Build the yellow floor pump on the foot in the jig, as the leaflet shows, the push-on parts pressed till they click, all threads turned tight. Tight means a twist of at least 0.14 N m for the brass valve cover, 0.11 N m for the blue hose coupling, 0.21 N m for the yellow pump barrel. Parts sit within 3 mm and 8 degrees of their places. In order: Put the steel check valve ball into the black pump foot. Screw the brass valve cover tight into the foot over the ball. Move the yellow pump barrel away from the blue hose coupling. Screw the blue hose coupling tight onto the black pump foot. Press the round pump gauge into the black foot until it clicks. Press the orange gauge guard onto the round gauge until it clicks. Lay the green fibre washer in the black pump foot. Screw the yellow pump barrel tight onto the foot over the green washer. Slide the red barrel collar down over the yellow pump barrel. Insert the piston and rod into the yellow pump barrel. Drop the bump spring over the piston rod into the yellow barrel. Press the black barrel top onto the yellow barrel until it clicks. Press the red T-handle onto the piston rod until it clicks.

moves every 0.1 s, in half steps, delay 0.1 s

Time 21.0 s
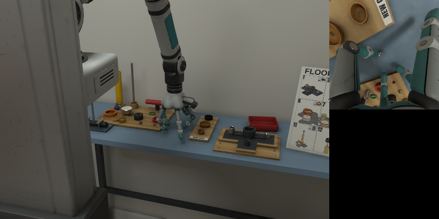C522 R506645553500600500401500514059t500463639i612464630m522530639r478530639l389464631e479494510

R527484496500466500500
R524486497500468500500
R515490497500480500500
R505496498
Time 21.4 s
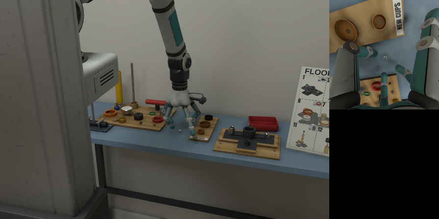C522 R511642553500600500400500492059t500463639i612464630m522530639r478530639l389464631e481492509

hold
hold
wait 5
R497506496502496501500t500503496i501499499m498497496r502497496l498499498
R497516494502492501500t500507493m496495493r504495493
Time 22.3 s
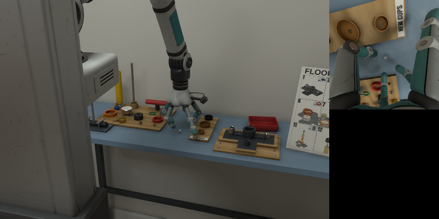C522 R511642553500600500400500490059t500463639i612464630m522530639r478530639l389464631e481492508

R496528491500492500500t500510495m494493494r506493494
R497536494500494500500t500509498i501500499m494492497r506492497
R497534496m494491499r506492499
R501522498m497496500r503495500
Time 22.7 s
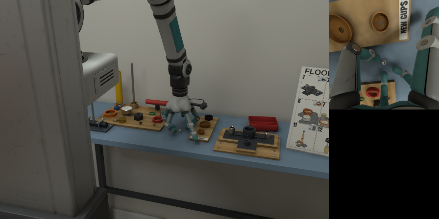C522 R510649552500600500401500485038t500474633i612463630m516522633r484522633l388464630e482497509

R501510498t500503500m497496500r502496500
Rt500503500
Rt500503499m500499499r501499499
Rt500504498i500500499m499498498r502498498l501500500
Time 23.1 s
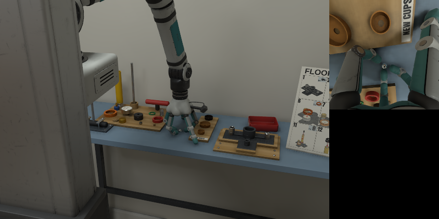C522 R511651552500600500401500485028t500477633i611464631m512517633r487517633l388464630e483499510

Rt500506497i497501503m498497497r503497497l504501503
Rt500505497i494502505m497497498r503497498l506502505
Rt500501500i493502506m499499500r501499500l506502505
Rt500501500i493502505m499499500r500499500l505502504
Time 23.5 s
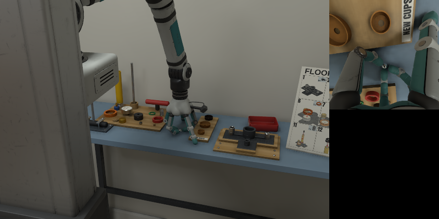C522 R511651552500600501401500485019t500483630i608465634m510514630r490514630l394466635e483499510

Ri494502505r500499500l505501504
Ri494502505m499499500r501499500l505501503
Rt500501500r501499500l505501503
Ri494502505m499499500r501499500
Rt500501500l506502504
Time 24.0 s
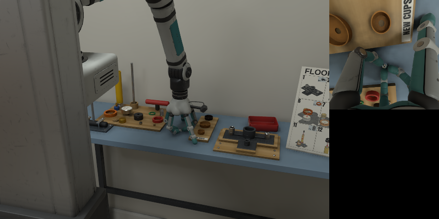C522 R511651552501600501401501485017t500484630i606466635m510514630r490514630l396466636e483499510

Rt500501500r501499500
Rt500501500m500499500l506502504
Rt500501500m499499500
Rt500501500r500499500l506502504
Rm499499500l506502504
Rt500501500r501499500
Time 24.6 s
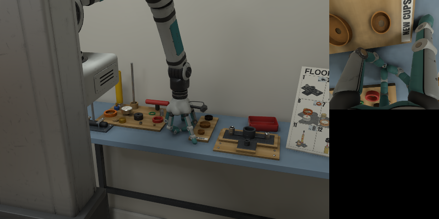C522 R511651552501600500401501485013t500486630i605466636m508512630r491512630l396466637e483499510

Rr501499500l506502504
Rt500501500m500499500
Rt500501500
Rm499499500r501499500l506502504
Rt500501500
Rm499499500
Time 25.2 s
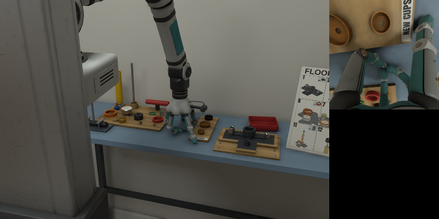C522 R511651552501600500401501485011t500487630i605466637m508511630r492511630l397466637e483499510

Rt500501500
R499498497i496501503
R500486496i497501502
R510466494499508502500i499500501l506502504
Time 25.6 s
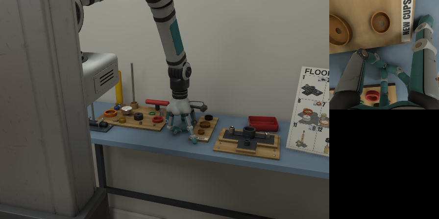C522 R511650552501600500401501485009t500488630i604466637m508510631r493510631l397467637e482499510

R528444490499520502500t500501500m499499500r501499500l506502503
R552430482500538500500i501500499l505502503
R558438478500544500500t500499503i512496489m500500502r500500502l484495488
R536468487500526500500t500497502m501501501r499501501
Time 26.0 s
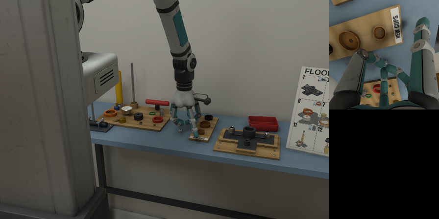C522 R516640550500600500400500500008t500489630i601467640m507510631r493510631l405469642e484491506

Rt500500501i511496491m499499500r501499500l488496491
R497500501500500500500t500501501i508497493m499499501r501499501l495498495
Rt500501500i505498496m499500500r501500500l498499498
R499498497t500500501i503499497m500500501l498499498
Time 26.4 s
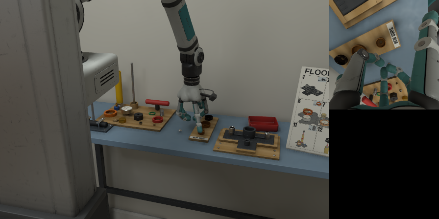C522 R521636548500600500401500512008t500488632i610464632m507510632r493510632l389464631e486489503

R499498497t500501499m499499499r501499499
Rt500503498i498501502m498498498r502497498l502501502
Rt500501500i501500500m499499500r501499500l499500500
Rt500501500i500501500m499499500r501500500l500500501
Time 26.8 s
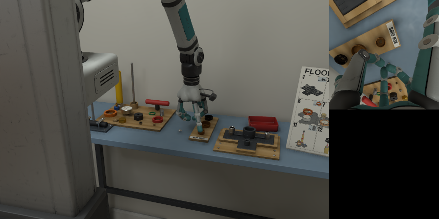C522 R521636548500600500401500512007t500489632i612463630m507509632r493509632l388463629e486489503

Rt500499502i501500499m499500501r501500501l499500499
Rt500498501m500501500r500501500
R498494499t500495501i503499497m502504500r498504500l499500499
R496486500500498500500t500492500m504506500r496506500l496499496
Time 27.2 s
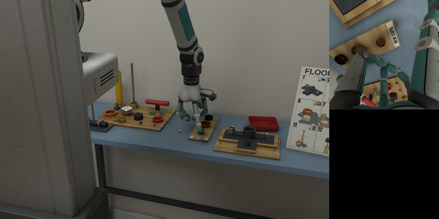C522 R521636548500600500401500512007t500489633i610464632m507509633r493509633l389464631e486489503

R485490503500490500500t500492500m505507500r495507500l496499496
R471502508500482500500
R460516513500474500500t500497500m502503500l497499497
R454526515500468500500
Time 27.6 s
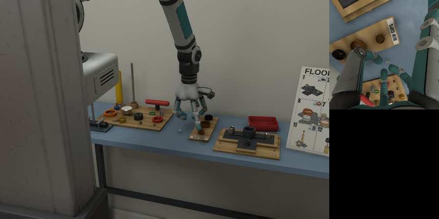C522 R518635549500600500400500505023t500480633i611464631m512515633r488516632l389464631e484487504

R463528510500472500500
R479526505500484500500
R495516502l498499498
hold
